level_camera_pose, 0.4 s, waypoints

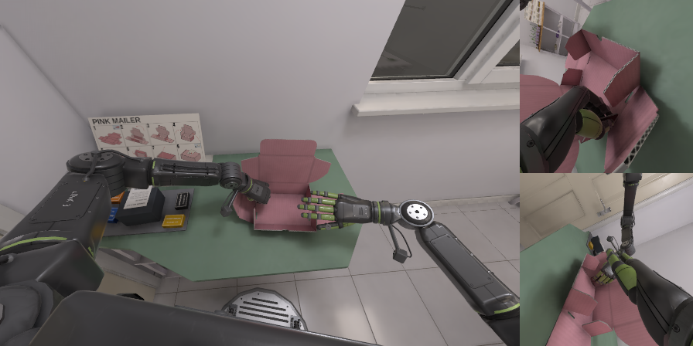R 200 506 268, -45 77 45, -89 -44 -13, 29, tips 55 104 74, 27 143 97, 4 153 102, -17 144 98, -40 123 85. L -13 591 377, -11 90 42, -96 -21 20, 0, tips 15 -39 123, 20 -53 125, 3 -50 124, -12 -48 120, -27 -51 110. Base. Head 9 49. Camera 1404, 0 75 66, 100 0 0
R550626317455577545411456487029t500500500i500500500m500500500r500500500l500500500 L497648344489590542404479520000t500500500i500500500m500500500r500500500l500500500 B500500500 E500500

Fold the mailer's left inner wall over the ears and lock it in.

R550626317455577545411456487030r499500501 L497648345491590542406479525000t500479491i500514493m501505498 B503475532 E499500
